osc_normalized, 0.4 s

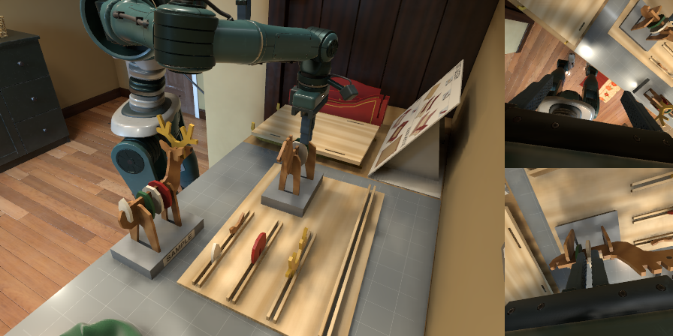R 452 -260 179, 0 1 -100, -40 -92 0, 9. L 284 -51 374, 0 0 -100, 0 -100 0, 110. Base. Camera 373 -945 543, -5 83 -56, 100 8 2

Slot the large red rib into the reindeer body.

[-0.080, -0.206, 0.340, -0.004, 0.007, -0.385, 0.82, 0.000, 0.000, 0.000, 0.000, 0.000, 0.000, -1.00, 0.000, 0.000, 0.000]
